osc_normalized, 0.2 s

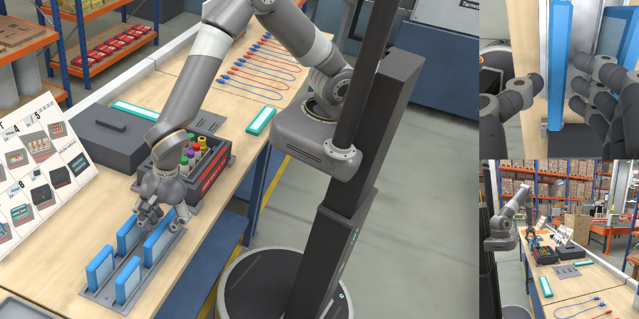R 239 522 106, 4 1 -100, 97 23 4, 32, tips 0 -31 176, 30 24 178, 0 25 178, -30 24 178. Base. Camera -308 1117 965, 39 -69 -61, -81 -57 12

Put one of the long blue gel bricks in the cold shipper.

[0.001, -0.004, -0.042, 0.000, 0.000, 0.000, 0.68, 0.000, 0.014, 0.000, 0.000, -0.012, 0.000, 0.000, -0.013, 0.000, 0.000, -0.013, 0.000, 0.000, 0.000, 0.000]
